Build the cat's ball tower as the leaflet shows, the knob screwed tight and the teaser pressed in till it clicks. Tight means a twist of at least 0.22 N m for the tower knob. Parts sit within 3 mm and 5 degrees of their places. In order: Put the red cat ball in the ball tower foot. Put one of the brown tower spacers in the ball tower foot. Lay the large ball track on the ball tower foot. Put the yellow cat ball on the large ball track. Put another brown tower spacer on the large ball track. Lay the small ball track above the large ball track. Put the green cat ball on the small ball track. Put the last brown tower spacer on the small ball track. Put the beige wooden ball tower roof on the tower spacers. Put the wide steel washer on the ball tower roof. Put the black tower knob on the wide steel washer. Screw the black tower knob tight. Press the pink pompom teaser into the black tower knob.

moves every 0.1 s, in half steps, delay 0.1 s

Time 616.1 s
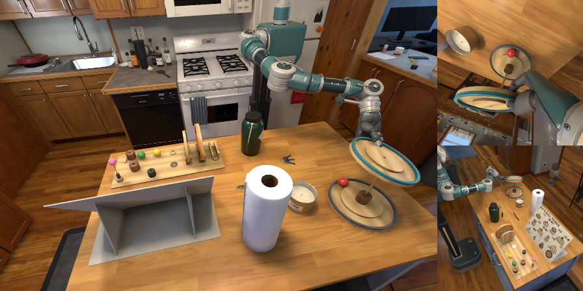C540 R627613380490504401500600504003t509537623i523553626m508557626r490543556l478542551e558577450

Rt510528488i497483492
Rt511528488i500481491
R502500499i501479490
R509504493t508529487i503478490m500484492
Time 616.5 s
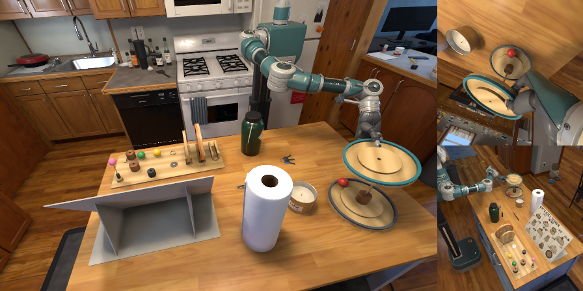C540 R627613381490504401500600504004t513536624i516556626m505554625r490543556l478542551e557577450

R514510490t503529486m500487493
R516512491t498530486i497480491m501491495
R512514492
R507514496498500499500
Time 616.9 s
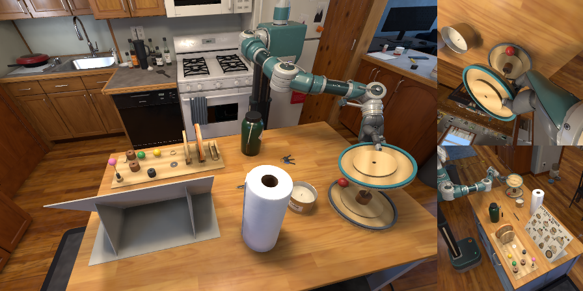C540 R629615378490504401500600504003t519536624i520556626m506552624r490543556l478542551e561578451

R504518499498500492500t496529487i501477489m499490495
R501520502495500481500t494528487i502476489
R498528501495500476500
R498536501497500480500t494529487i498479490m499489493
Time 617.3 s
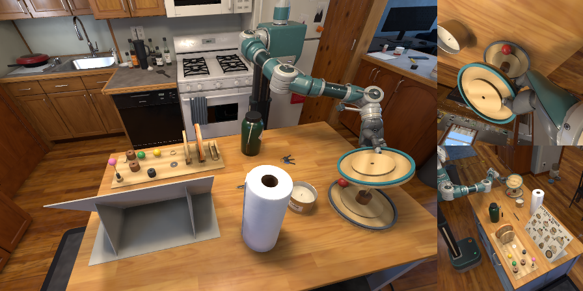C540 R630620377490501400511599500004t518536624i522556626m507554625r490543556l478542551e559581452

R499548502497500488500t495529487i497480491m499487493
R499560504i497483492m498485491
R501566504t504530487i496490496m496482490
R501562502502500499500t514528488i497499499m494479487
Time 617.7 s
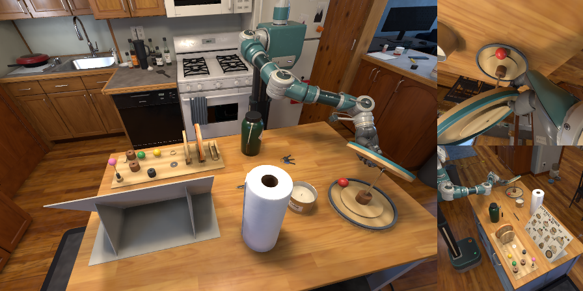C540 R630629378491500400516599498000t500540621i524545622m510557627r490543556l478542551e559586453

R499560502t521523491i499500500m495477486e511538518
R495560504t520524491i498493497m495481490e512542520
R495560504
R492556500
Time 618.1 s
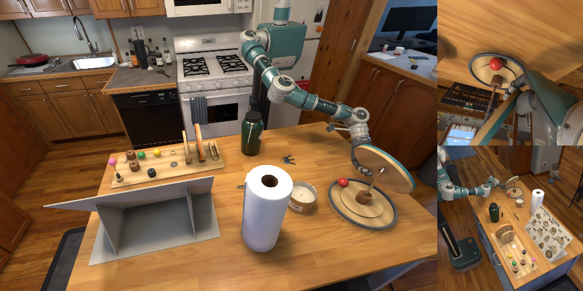C540 R631641378492499400516599498000t492544618i522541620m506556626r490543556l478542551e561594456

R492548500
R491536498
R491522498
hold
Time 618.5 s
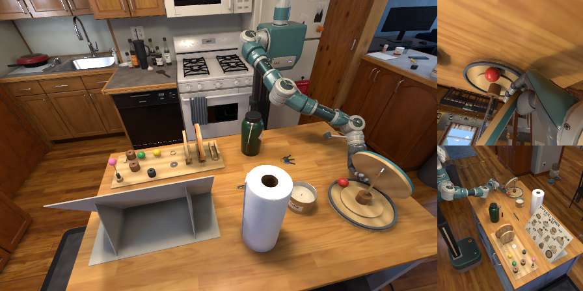C540 R631649378492498400515599497000t488543617i520537619m505555625r490543556l478542551e564598459

hold
R492502500
hold
R491498498
R491492498
R491484498
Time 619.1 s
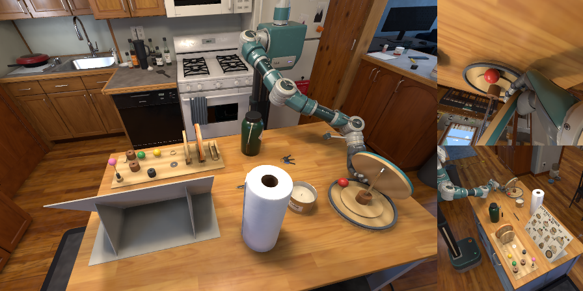C540 R631650378492498400514599497000t488543617i520537619m505555625r490543556l478542551e565599460

R491478496
R491472496
R493472498
R493472498
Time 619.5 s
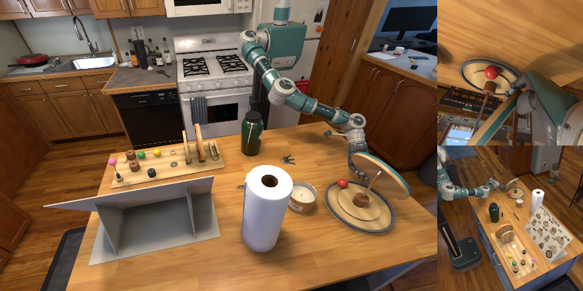C540 R630646378492499400515599498000t491543618i520537619m505555625r490543555l478542551e563597458

R495472497
R496470499
R496470501
R496472499
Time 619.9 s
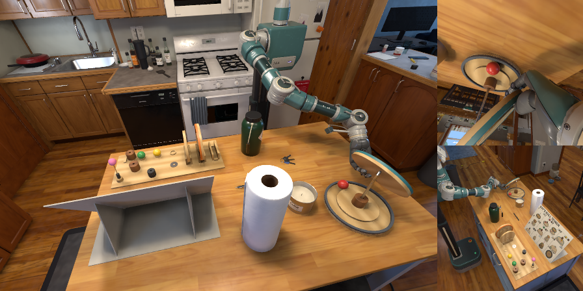C540 R630641378492500400516599499000t492543618i521538619m504555626r490543555l478542551e561595457

R496476499
R498484501
hold
R501494502
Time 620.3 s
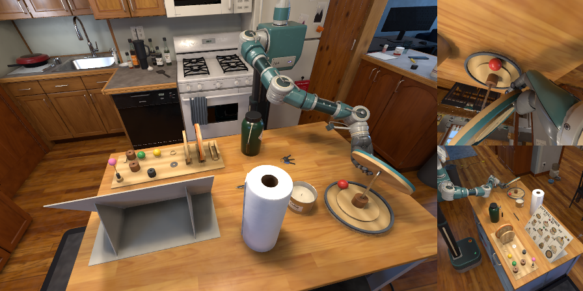C540 R630638377491501400516599499000t492543618i521539620m504556626r490543555l478542551e560593456

hold
hold
hold
hold
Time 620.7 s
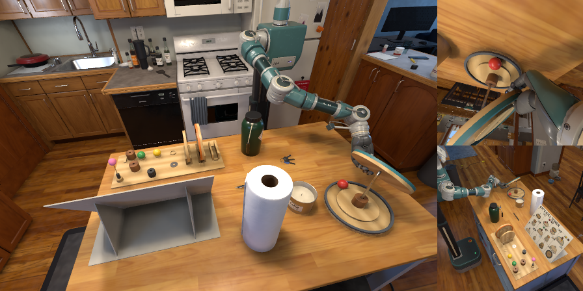C540 R630638377491501400516599499000t493543618i522540620m504556626r490543555l478542551e560593456

hold
hold
hold
hold
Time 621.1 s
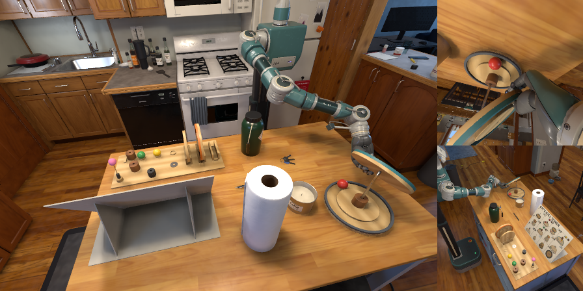C540 R630638377491501400516599499000t493543618i522540620m504556626r490543555l478542551e560593456

Rt524525491i498496498m501481490
hold
hold
Ri499494497
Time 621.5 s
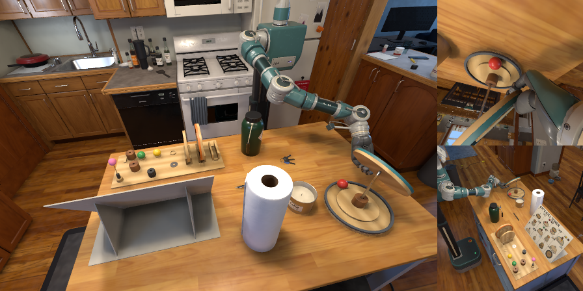C540 R630638377491501400516599499000t493544618i520540620m506556626r490543555l478542551e560593456

R499496504t524525491i500495498
R500492508
R500486515
R499482517
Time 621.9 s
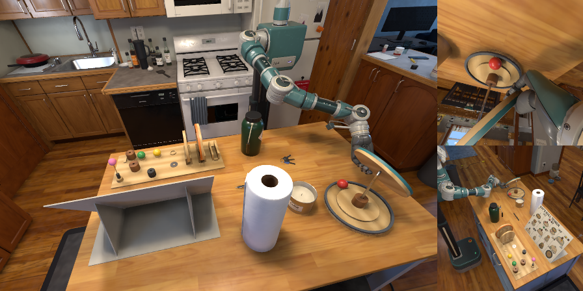C540 R630637378491501400517599499000t494545618i519540621m507556627r490543555l478542551e559593455

R497480518
R497480518
R497480519
R497480518
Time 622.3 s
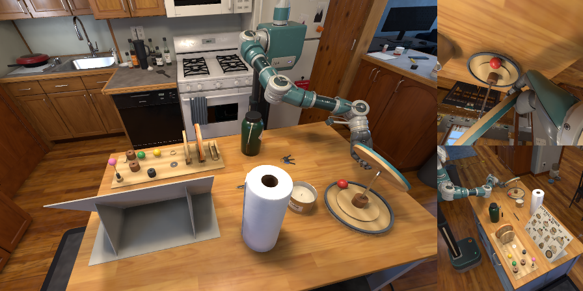C540 R629633382491501400517599500000t494545618i519541621m507556627r490543555l478542551e557592454

R494478516
R492478517
R494480514
R495482512
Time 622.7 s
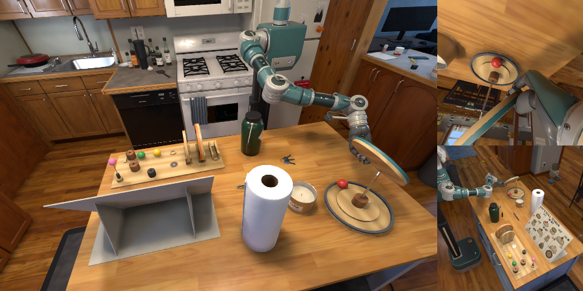C540 R628630384491501400517599500000t494545618i519540621m507556627r490543555l478542551e554591453

R496486509
hold
hold
hold
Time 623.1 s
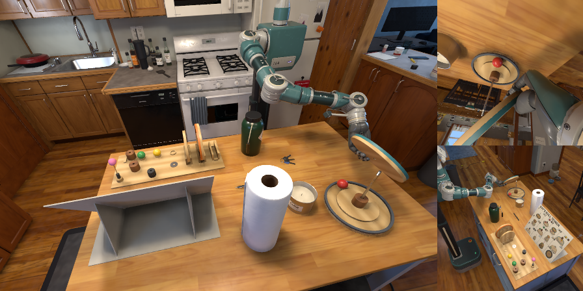C540 R627628385491501400517599500000t494545618i519541621m507556627r490543555l478542551e553590452

R501490498498502494500
R502480493499504490500
R503470487500506485500
R504468486501506483500
R506466484501508483500
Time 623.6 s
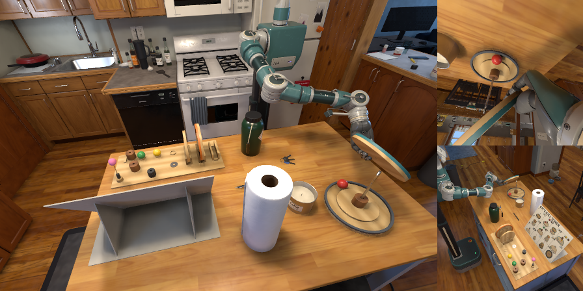C540 R627625384488502401523597500000t494545618i519541621m507556627r490543555l478542551e553589452

R506466484501508483500e505482496
R506466484501508481500
R503468482501508481500
R503474482501508481500
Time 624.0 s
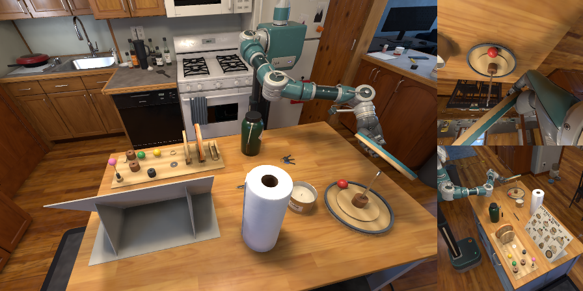C540 R628618380483506402535594500000t494545618i519541621m507556627r490543555l478542551e553586451

R504476484501508481500
R504480484501508481500
R503484482499508482500
R502488485500508485500
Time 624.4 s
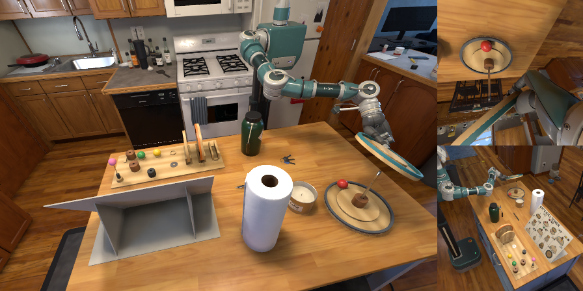C540 R629614376479510403548588499000t494545618i519541621m507556627r490543555l478542551e553585451

R501494489501506487500
R501494496
hold
hold
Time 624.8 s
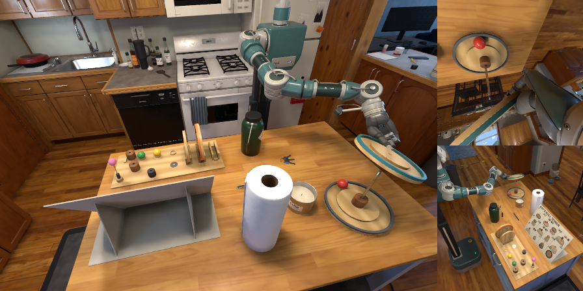C540 R629613373476513404556583497000t494544619i519541622m507556627r490543555l478542551e554585451

R501498504
hold
R502498501499502496500
R504496499500504492500
R506496498501506487500
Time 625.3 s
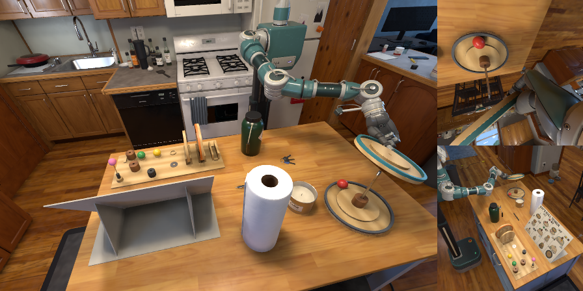C540 R629613373475514404557582497000t494544619i519541622m507556627r490543555l478542551e554585451

R508496498500508484500
R509498495500510484500
R509498493500510484500
R507500496500508484500
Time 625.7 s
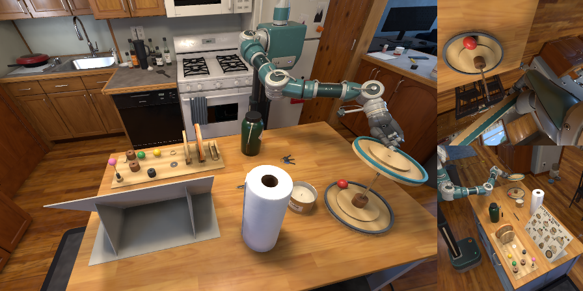C540 R630613371471517406566575494000t494544619i519541622m507556627r490543555l478542551e555586452

R505502496500508484500
R505502495500508484500
R505502495500508484500
R505502496500508484500e507500502
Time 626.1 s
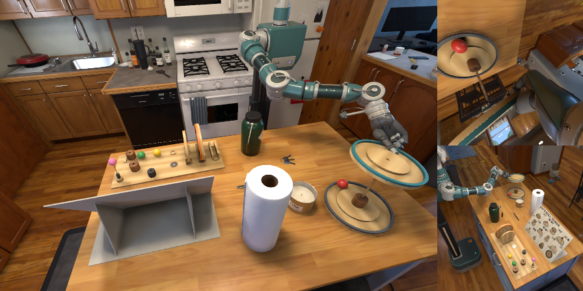C540 R631614369468522408575565490000t494544619i519541622m507556627r490543555l478542551e557587452

R505502496500508484500
R505500496500508485500e506490500
R504500499501506489500
R502498499
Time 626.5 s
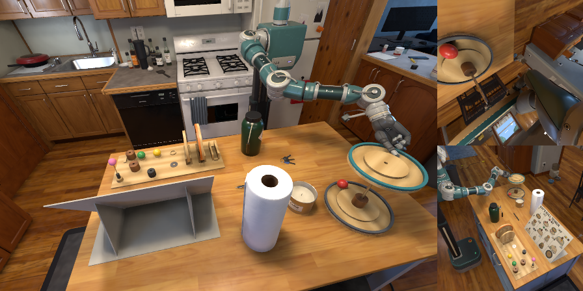C540 R632615368466527410581557486000t494544619i519541622m507556627r490543555l478542551e557586452

R501498502499500498500
R501498504t522525490i499493496
hold
hold
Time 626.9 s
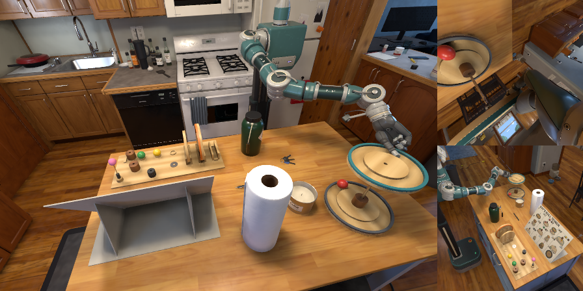C540 R632615368466527410582556486000t494544619i521540621m507556627r490543555l478542551e557586452

Ri498495497
hold
R499496502
hold
